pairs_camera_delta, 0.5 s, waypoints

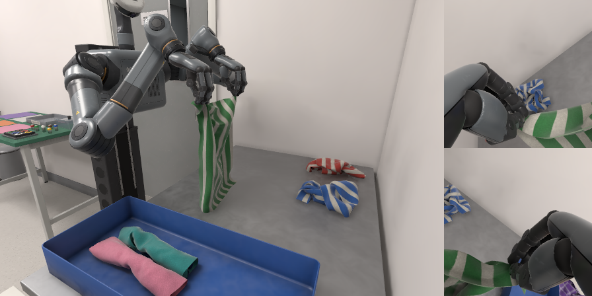R -59 -139 695, 10 96 27, 87 5 -48, 0, tips 16 45 121, 24 57 124, 6 56 124, -13 52 121. L 40 -198 865, 9 96 27, -87 -5 48, 0, tips 17 -50 119, 24 -56 124, 6 -58 125, -13 -52 121. Base. Camera 1260, 0 -95 -32

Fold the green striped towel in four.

R: position x=+2 y=+2 z=-1 rotation rx=+0.1 ry=+0.0 rz=+0.1 thumb thumb_x=+3 thumb_y=+17 thumb_z=-8 index index_x=-1 index_y=-13 index_z=-5 middle middle_x=+0 middle_y=-6 middle_z=-3 ring ring_x=+0 ring_y=+0 ring_z=+0 | L: position x=+2 y=+2 z=-1 rotation rx=+0.1 ry=+0.0 rz=+0.1 thumb thumb_x=+3 thumb_y=-16 thumb_z=-8 index index_x=-1 index_y=+14 index_z=-6 middle middle_x=+0 middle_y=+10 middle_z=-4 ring ring_x=+0 ring_y=-1 ring_z=+0 | base forward=+0 left=+0 turn_left=+0.0
